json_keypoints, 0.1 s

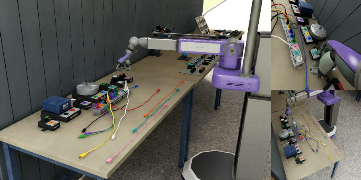R 769 77 152, -18 5 -98, 86 48 -14, 11, tips 17 27 104, 18 69 105, 6 36 86, -9 31 78, -18 32 70. Base. Camera 110 1986 805, 27 -89 -37, -96 -29 1
{"arm": {"points": [791.6, 71.4, 270.0, 756.1, 69.5, 154.4, 782.7, 84.4, 150.1], "thumb": [16.9, 26.9, 104.4], "index": [17.6, 69.3, 105.0], "middle": [6.3, 36.0, 86.2], "ring": [-8.6, 31.2, 78.5], "little": [-18.1, 32.2, 70.3]}, "base": [0.0, 0.0, 0.000]}

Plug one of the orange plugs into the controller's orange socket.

{"arm": {"points": [791.4, 70.3, 270.6, 755.8, 68.4, 155.0, 782.5, 83.3, 150.7], "thumb": [16.9, 26.8, 104.4], "index": [17.1, 69.4, 104.6], "middle": [6.1, 36.3, 86.8], "ring": [-8.6, 31.1, 78.0], "little": [-18.0, 32.5, 71.0]}, "base": [0.5, 3.6, 0.000]}
